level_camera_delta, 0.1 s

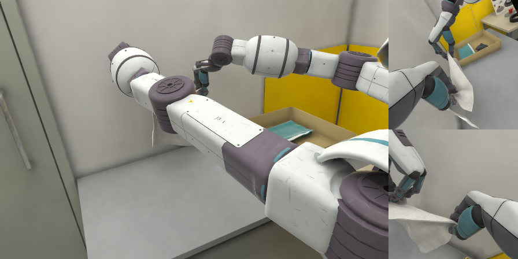R -1 394 1183, -10 98 18, -41 -20 89, 0, tips 20 46 153, 30 64 155, 6 64 155. L -172 413 1105, 0 100 1, -80 0 -60, 0, tips 15 -45 153, 29 -63 155, 2 -65 157. Base. Camera 704, -4 44 90, 100 8 0

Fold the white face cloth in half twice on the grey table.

R503519492t506535485i498476488m500489494 L503527495500502499500t510465485i499524489m505516491 B500500500
